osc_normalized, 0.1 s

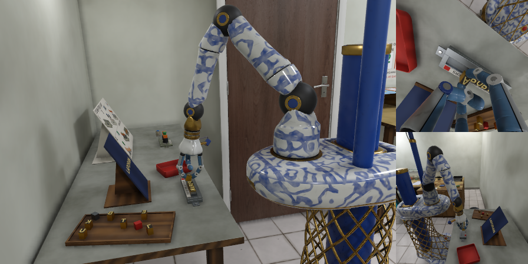R 378 -231 56, 13 -4 -99, -3 100 -5, 27, tips 0 28 103, 16 8 147, -16 8 145. Base. Camera 536 836 523, -18 -95 -27, -98 20 -5

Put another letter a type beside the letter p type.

[0.003, 0.008, -0.014, 0.009, -0.010, -0.008, 0.84, 0.000, 0.000, 0.000, 0.000, 0.000, 0.000, 0.000, 0.000, 0.000, 0.000, 0.000, 0.000]
